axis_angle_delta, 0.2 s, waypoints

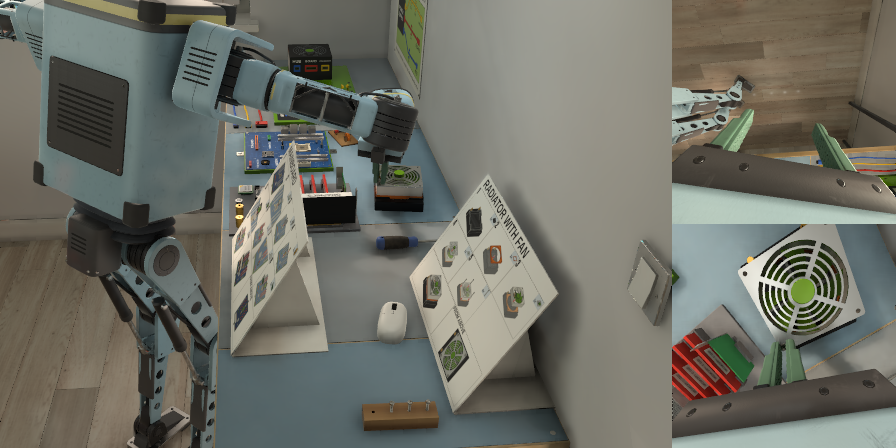R 436 -370 83, 14 8 -99, 32 -95 -3, 8. L 241 419 263, 0 1 -100, 91 41 1, 82. Base. Camera -1065 -1266 1021, 70 48 -53, 58 -82 2

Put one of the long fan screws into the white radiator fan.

right position: 0.0 0.0 -0.4; gripper: 0.0
base: 0.0 0.0 0.0
